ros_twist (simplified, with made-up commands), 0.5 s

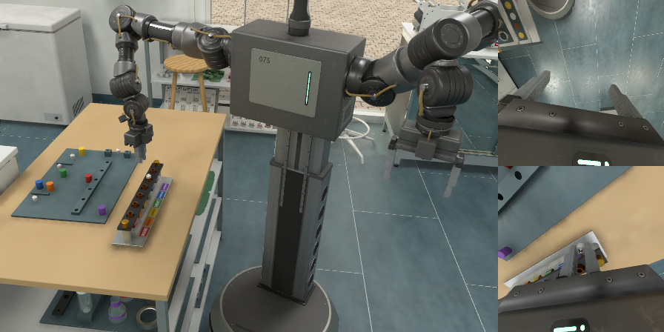R 174 -519 107, 0 -1 -100, -100 -5 0, 15. L 436 436 481, 0 0 -100, 0 100 0, 110. Base. Camera 1307 474 990, -77 -37 -52, -46 89 4

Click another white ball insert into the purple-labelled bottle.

right_twist: {linear: {x: 0.025, y: 0.107, z: 0.012}, angular: {x: 0.00, y: 0.00, z: 0.00}}
right_gripper: {position: 0.008}
left_twist: {linear: {x: 0.000, y: 0.000, z: 0.000}, angular: {x: 0.00, y: 0.00, z: 0.00}}
left_gripper: {position: 0.110}
cmd_vel: {linear: {x: 0.000, y: 0.000}, angular: {z: 0.000}}
